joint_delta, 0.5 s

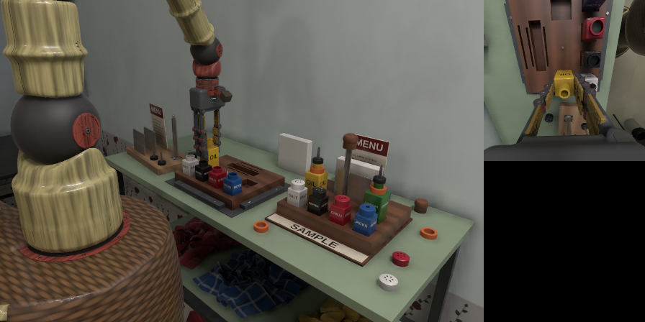R joints -10 2 41 95 0 42 -68, 525 85 93, -1 0 -100, -98 22 1, 40. Torso joints 213. Base. Camera -282 -547 460, 78 50 -37, 54 -84 1

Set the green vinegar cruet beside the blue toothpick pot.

R500500500500500500500512
